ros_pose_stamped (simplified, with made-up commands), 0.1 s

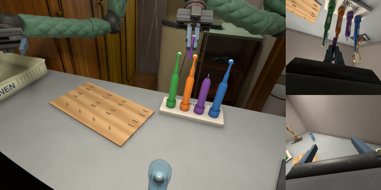R 837 -161 217, 55 83 -14, 83 -55 0, 110. L 465 279 235, 69 33 -64, -43 90 0, 9. Camera 1000 456 419, -68 -45 -58, -57 82 3
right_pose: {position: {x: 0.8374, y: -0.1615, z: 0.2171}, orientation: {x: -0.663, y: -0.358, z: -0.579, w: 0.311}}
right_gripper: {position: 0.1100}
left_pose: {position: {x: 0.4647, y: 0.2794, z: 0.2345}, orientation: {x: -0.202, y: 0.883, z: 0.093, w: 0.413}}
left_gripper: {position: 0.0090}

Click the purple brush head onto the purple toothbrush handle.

right_pose: {position: {x: 0.8374, y: -0.1610, z: 0.2171}, orientation: {x: -0.663, y: -0.358, z: -0.580, w: 0.311}}
left_pose: {position: {x: 0.4704, y: 0.3291, z: 0.2400}, orientation: {x: -0.231, y: 0.874, z: 0.111, w: 0.413}}
left_gripper: {position: 0.0001}
